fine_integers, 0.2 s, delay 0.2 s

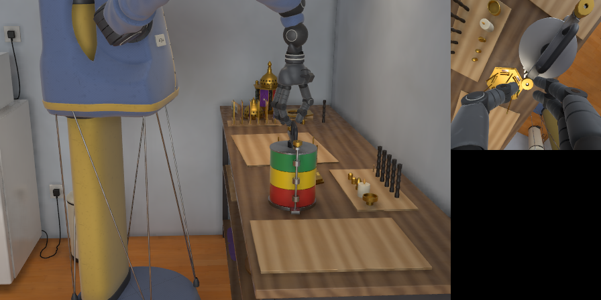R 648 -255 254, 0 0 -100, -76 -65 0, 28, tips 0 -26 176, 15 24 178, -15 25 179. Base. Camera 753 -2024 677, -17 94 -29, 98 18 0
64829,-25535,25371,-28564,13050,-5,2834,0,-2616,17622,1517,2426,17823,-1517,2509,17867,0,0,0

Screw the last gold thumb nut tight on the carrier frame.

64677,-25695,23881,-29523,10709,11,2815,0,-2606,17626,1517,2408,17828,-1517,2469,17857,3,1,1
